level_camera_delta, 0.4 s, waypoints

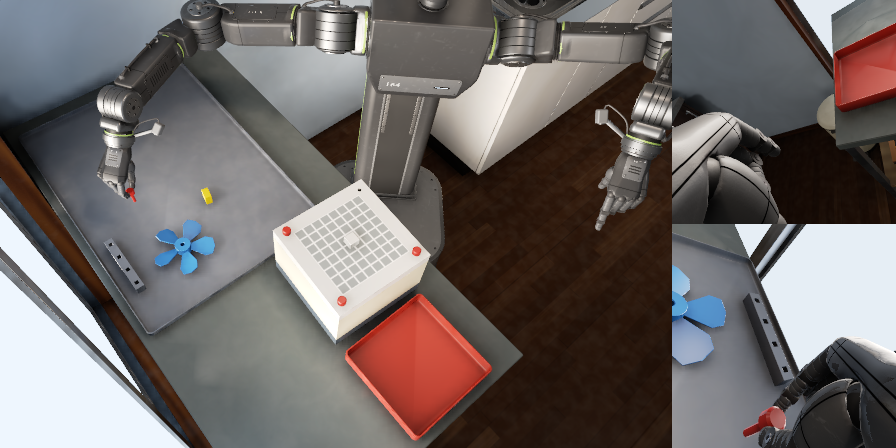R -421 1045 722, 0 100 0, -22 0 -97, 5, tips 13 27 104, 13 52 105, 5 38 53, -9 36 47, -18 35 43. L 547 849 582, 0 100 0, 31 0 95, 61, tips 13 11 103, 13 -89 104, 5 -36 63, -8 -33 56, -18 -33 50. Base. Camera 1138, 4 85 52, 100 -5 0

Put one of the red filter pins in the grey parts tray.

R495480490500503500495t501512496i502488496m500500501r500500500l500500500 L499500500500500500501t500500500i500500500m500500500r500500500l500500501 B500500500
